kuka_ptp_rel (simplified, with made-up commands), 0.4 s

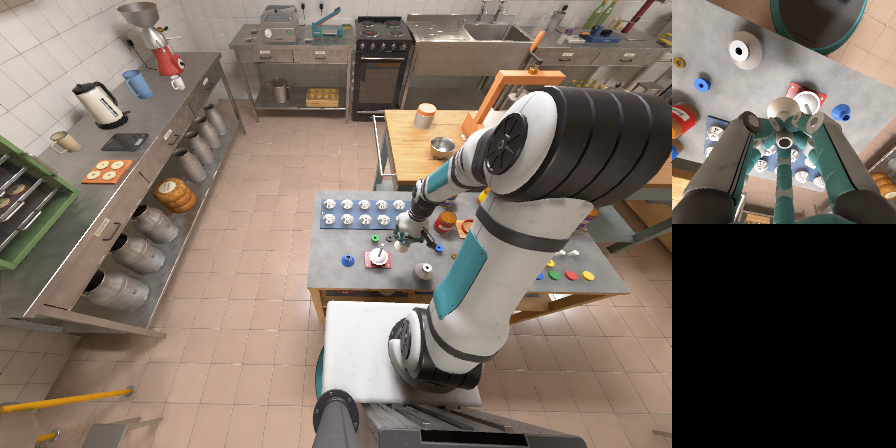R joints 8 16 133 -1 31 -66, 433 -54 212, 0 -1 -100, 53 85 -1, 15, tips 0 -14 146, 14 -5 146, 10 13 146, -9 13 146, -14 -4 146. Torso joints 805. Base. Camera 12 189 929, 55 2 -83, 3 -100 0

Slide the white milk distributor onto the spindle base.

PTP_REL {A1 -9.07, A2 0.35, A3 -1.05, A4 0.04, A5 0.67, A6 9.04}
GRIP(0.3)
